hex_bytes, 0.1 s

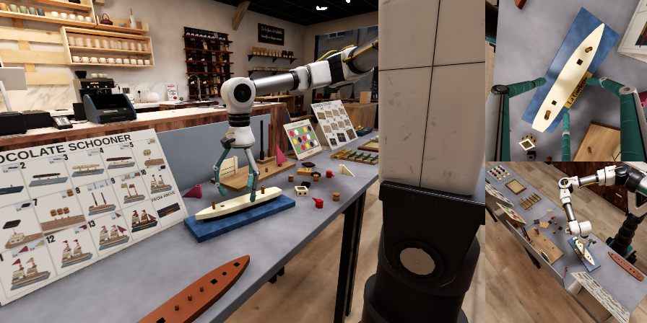R -13 309 681, -1 100 1, -56 -1 83, 95, tips 0 -54 200, 46 27 200, -46 27 199. Base. Camera 386, -1 30 95, 100 3 0

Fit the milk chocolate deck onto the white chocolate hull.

8BD76E7818017F67E4746800800800800800800800800800800800800
